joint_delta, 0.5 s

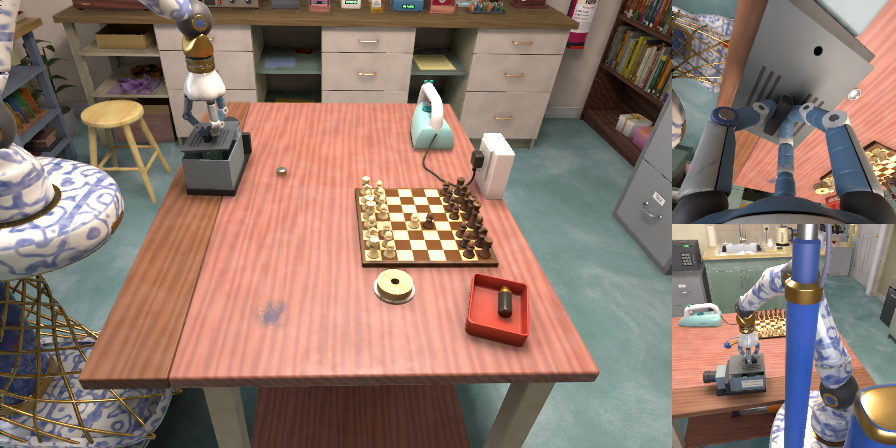R joints -46 21 -7 110 4 49 36, 384 269 143, 0 0 -100, 100 1 0, 9, tips 0 -18 146, 7 7 143, -7 7 143. Torso joints 497. Base. Camera 696 -724 637, -1 79 -61, 100 2 2

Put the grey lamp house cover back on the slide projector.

R503505502502505496498491t500511494i494494495m506493495 B500500500
